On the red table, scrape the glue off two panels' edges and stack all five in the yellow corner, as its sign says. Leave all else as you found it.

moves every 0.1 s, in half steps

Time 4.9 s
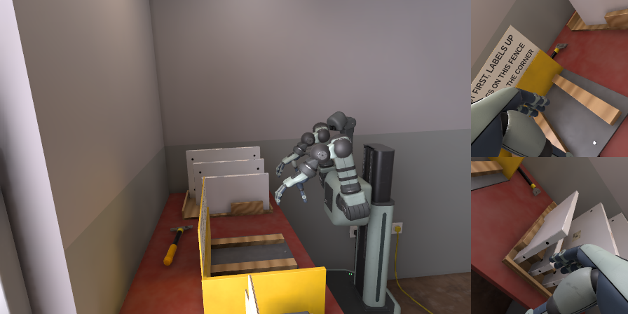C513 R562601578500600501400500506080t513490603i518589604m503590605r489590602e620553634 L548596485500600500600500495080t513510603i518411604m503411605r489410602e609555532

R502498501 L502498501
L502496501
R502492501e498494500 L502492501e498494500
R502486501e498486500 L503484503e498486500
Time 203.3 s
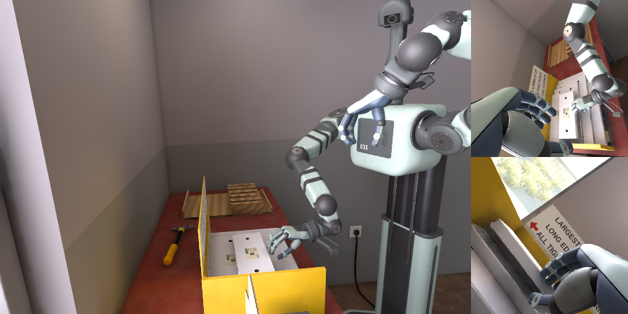C513 R528619437432572485431431478020t513522604i518556605m504554605r489555603e556561501 L572529403500600500569500428036t512485604i518436605m503436605r490436602e654490380

R503492497502512468500t500504500i500495500m500495500r500494500
R503492497502514468500t500504500i500495500m500495500r500494500
R503492497502514468500t500504500i500495500m500495500r500494500
R501494498502512467500t500504500i500494500m500494500r500494499
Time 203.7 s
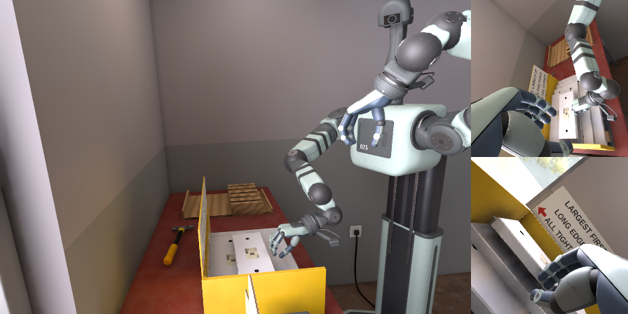C513 R529618436450586493415450485009t513526604i518550605m504548606r489547603e557565504 L572529403500600500569500428036t512485604i518436605m503436605r490436602e654490380

R497492497502512468500t500504500i500494500m500494500r500495499
R474494496502508475500t500504500i500494500e496490499
R449498494502504483500t500505500
R431498495501502487500t500505500
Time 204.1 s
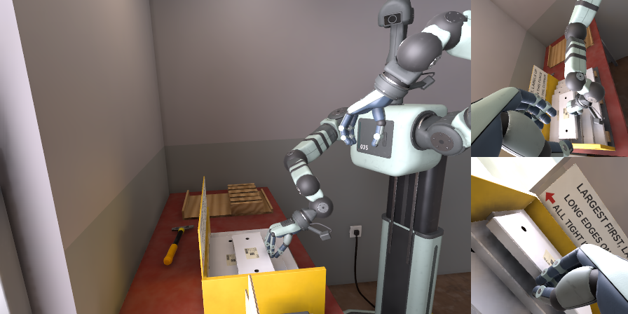C513 R523618435468595497406467490000t513531604i518543606m504541605r489542602e556563504 L572529403500600500569500428036t512485604i518436605m503436605r490436602e654490380

R425498497499500490500t500505500
R429500497498500492500t500503499i500497499m500501500
R439500497499500494500t501514494i499491496m500498498
R450502498t500507497i499495498m500499500
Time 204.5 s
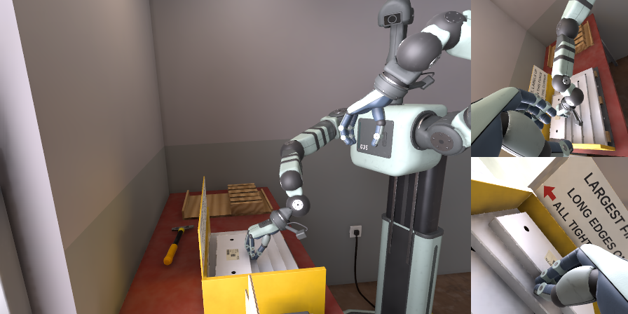C513 R508618434474596497404474491000t513534604i518542605m504539604r489542602e553554502 L572529403500600500569500428036t512485604i518436605m503436605r490436602e654490380

R461502500t500504499i499497499m500501501
R478502502
R497502503
R520498515i500497499r500501501
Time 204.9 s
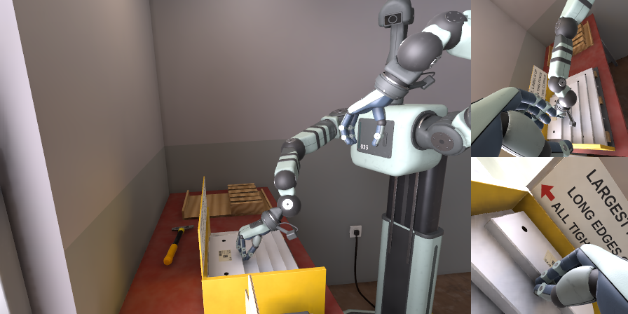C513 R503618433474597497404474491000t513534605i517542605m504537603r489542601e553553501 L573529403500600500569500428036t512485604i518436605m503436605r490436602e654490380

R539494531
R532492560
R513492590
R498496606
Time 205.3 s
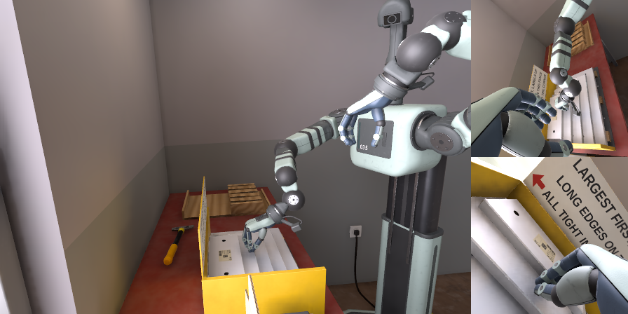C513 R508617445474596497404474490000t512534604i518542605m504540605r489542602e547555513 L572529403500600500569500428036t512485604i518436605m503436605r490436602e654490380

R492498607t500503498i500498499
R492500605
R486500599e486494592
R465500575
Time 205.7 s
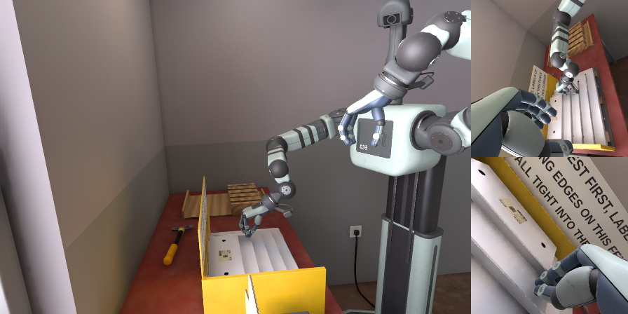C513 R506617468474597497404474491000t512533604i518540605m504540605r489542602e542554535 L572529403500600500569500428036t512485604i518436605m503436605r490436602e654490380

R444504547
R439504513
R451502486
R473500468
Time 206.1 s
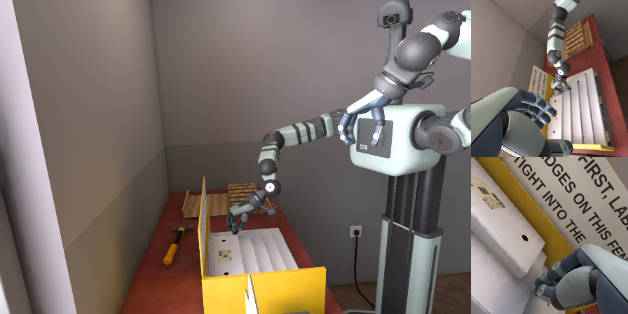C513 R494618472475597497404474491000t512533604i518540605m504540605r489542602e541549538 L572529404500600500569500428036t512485604i518436605m503436605r490436602e654490380

R490500461
R498500461
R497498464t500504499i500501500
R491498471
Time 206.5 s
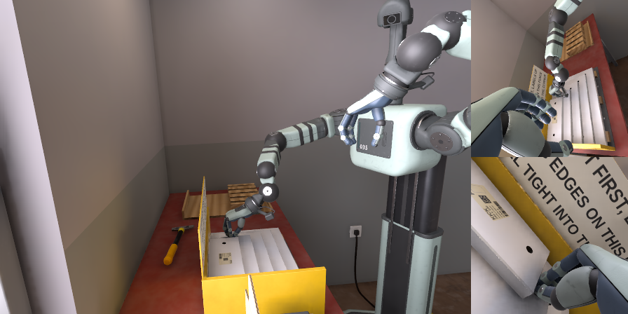C513 R492618463474597497404474491000t512533604i518540605m504540605r489542602e541549530 L572529403500600500569500428036t512485604i518436605m503436605r490436602e654490380

R484498479
R489496482t501504499
Ri501503501
R501494496i501504501
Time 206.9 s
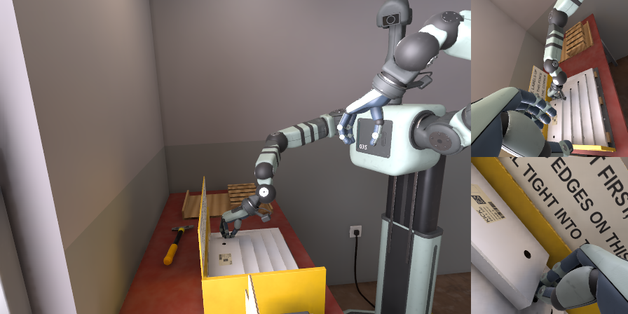C513 R489619463474597498404474491000t511531604i517537604m504540605r489542602e542549527 L572528404500600500569500428036t512485604i518436605m503436605r490436602e654490380

R503492505
R504488516t501504498i501504501
R505486519
R504490517
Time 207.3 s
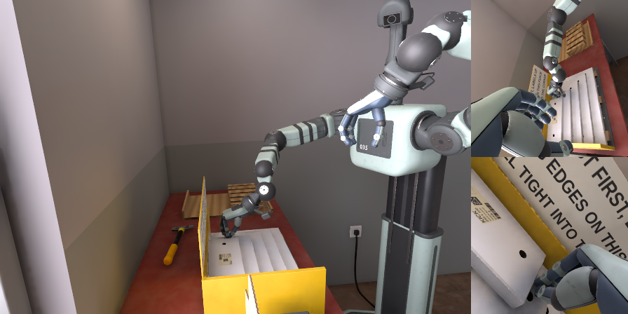C513 R489617464474597497404474490000t511532604i518539605m504541605r489542602e541548530 L572529403500600500569500428036t512485604i518436605m503436605r490436602e655490379

hold
hold
hold
hold
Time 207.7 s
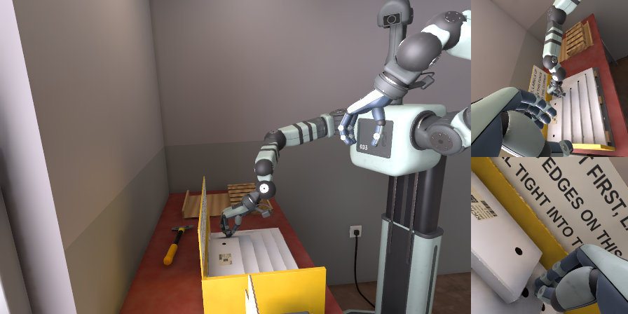C513 R490616465474597497404474491000t511532603i518539605m504541605r489542602e541548531 L572529403500600500569500428036t512485604i518436605m503436605r490436602e655490380

hold
R501498504
R501498506t501504499
hold
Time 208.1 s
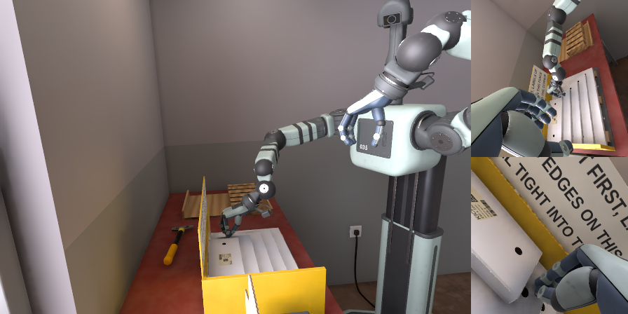C513 R490616465474597497404474491000t511532603i518540605m504541605r489542602e541547531 L572529403500600500569500428036t512485604i518436605m503436605r490436602e654490380

hold
Ri500501500
hold
R503484505
R511456512e498492515
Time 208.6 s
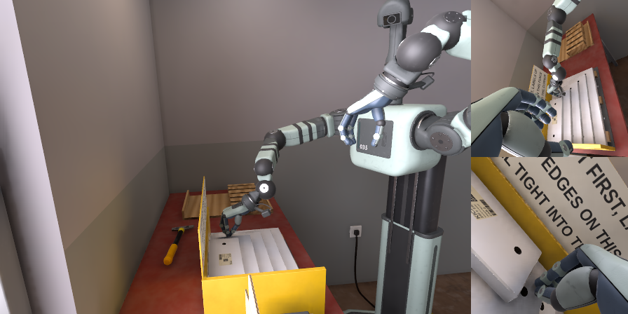C513 R490615466474597497404474491000t511533604i518539605m504541605r489542602e541547532 L572529403500600500569500428036t512485604i518436605m503436605r490436602e654490380

R525434516t501501500i501504501m500502500r500502500
R542426518t500492501i502513503m499511501r499511501
R548430517t500483501i501523502m499522502r500520501
R543446516t501480500i500524500m500521500r500521500
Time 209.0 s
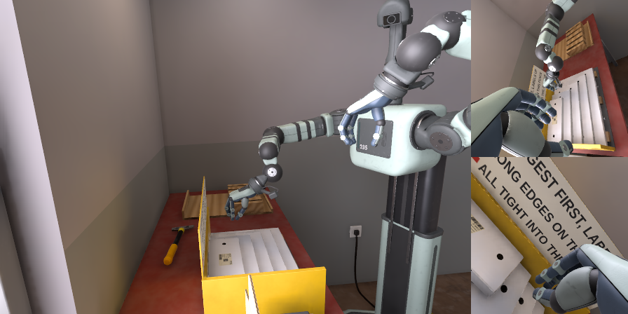C513 R497601469474596497404474490012t511526604i519549607m503551606r489552603e540544536 L572529403500600500569500428036t512485604i518436605m503436605r490436602e655490380

R541458508t501486500i499517499m500514499e493448481
R541462506i499509499m500507499e496398468
R549452512t500498500i499503499m500503500e506364466
R562440517e523352459
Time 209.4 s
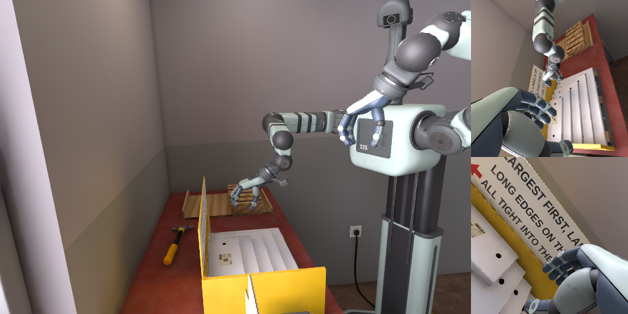C513 R506591470474596496404474490041t512512604i518566606m503565605r489566602e539525531 L572529403500600500569500428036t512485604i518436605m503436605r490436602e654490379

R571432521t500501500e538358461
R574432522502502500500e547376467
R571432521e557388473
R570432517e567394479
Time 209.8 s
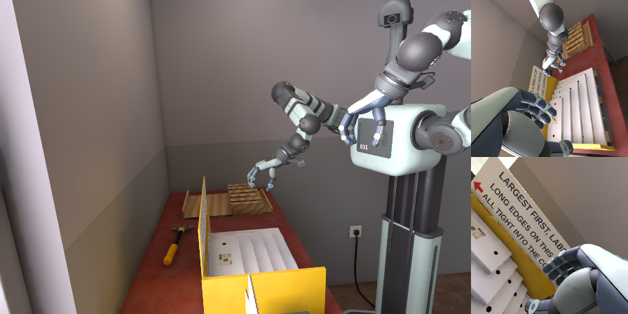C513 R521576475473596497404473491040t512513604i518566605m503566605r489566602e550497523 L572529403500600500569500428036t512485604i518436605m503436605r490436602e654490380

R562442515e564412486
R549454512e556434492
R531474509e534462497
hold
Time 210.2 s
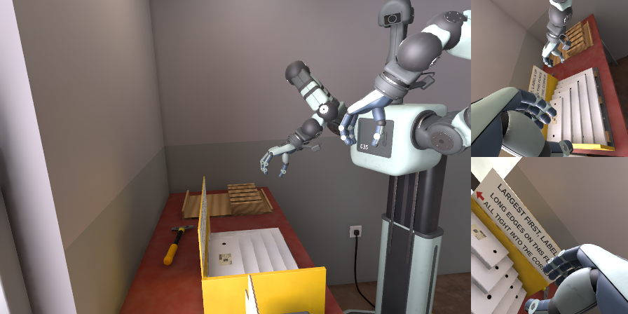C513 R531567477474596497404474491040t512513604i518566605m503566605r489566602e561481522 L573529403500600500569500428036t512485604i518436605m503436605r490436602e654490379

R500498502
hold
hold
R505498503500500502500
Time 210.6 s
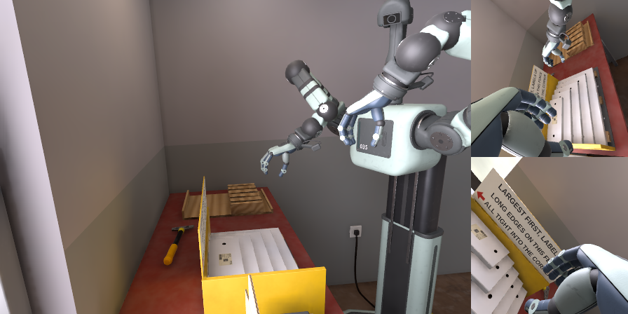C513 R531567477474597497404474491040t512513604i518566605m503566605r489566602e562481522 L572529403500600500569500428036t512485604i518436605m503436605r490436602e654490379

R505498503
hold
hold
hold
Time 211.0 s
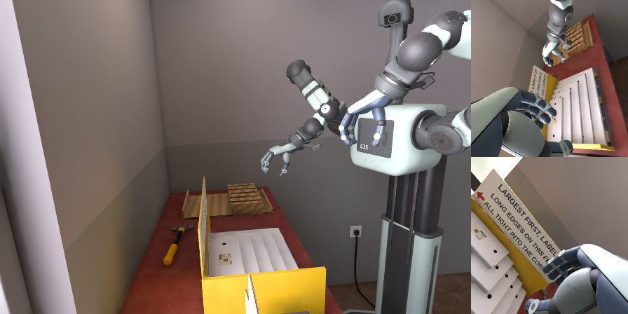C513 R531566477473596498404473491040t512513604i518566605m503566605r489566602e562481521 L572529403500600500569500428036t512485604i518436605m503436605r490436602e654490379

hold
hold
hold
hold
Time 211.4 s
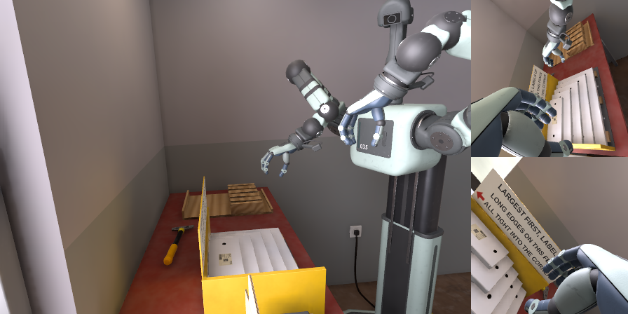C513 R531566477474596498404473491040t512513604i518566605m503566605r489566602e562481521 L572529403500600500569500428036t512485604i518436605m503436605r490436602e654490379

hold
hold
hold
hold
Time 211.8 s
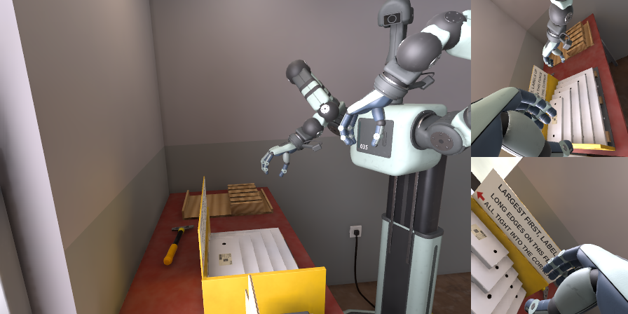C513 R531566477474596498404473491040t512513604i518566605m503566605r489566602e562481521 L572529403500600500569500428036t512485604i518436605m503436605r490436602e654490379

done
